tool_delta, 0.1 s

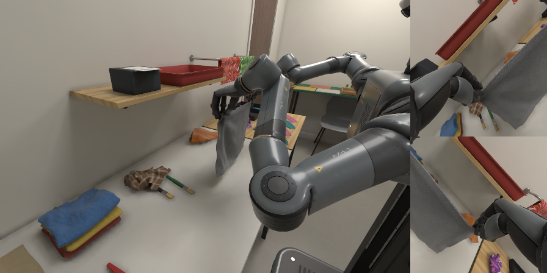R 232 225 905, -18 98 12, -94 -20 28, 0, tips 14 43 123, 24 51 125, 6 49 123, -13 47 121. L 70 224 651, -18 98 11, 67 20 -72, 0, tips 16 -40 123, 24 -51 125, 6 -50 125, -13 -48 121. Base. Camera 1317, 1 43 90, 100 -2 0

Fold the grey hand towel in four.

R496509527502500501500t509538477i498473486m500490494r499501500 L497491527498501498500t507460476i498528485m500513493r500500500 B500500500
